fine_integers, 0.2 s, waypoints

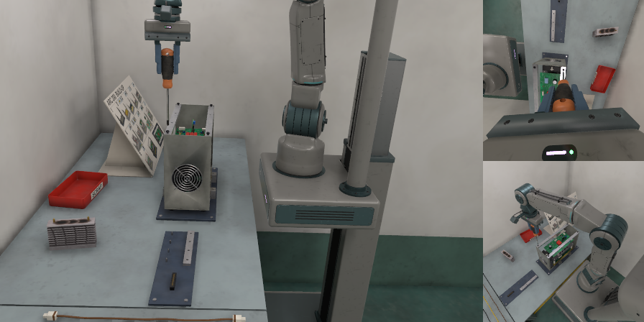R 452 108 423, 0 1 -100, 99 17 1, 31. Base. Camera 320 1250 639, -6 -92 -38, -100 4 6
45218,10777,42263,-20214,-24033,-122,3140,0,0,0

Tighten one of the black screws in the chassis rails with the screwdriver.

45222,10794,41754,-20237,-24018,-100,2195,11,1,0
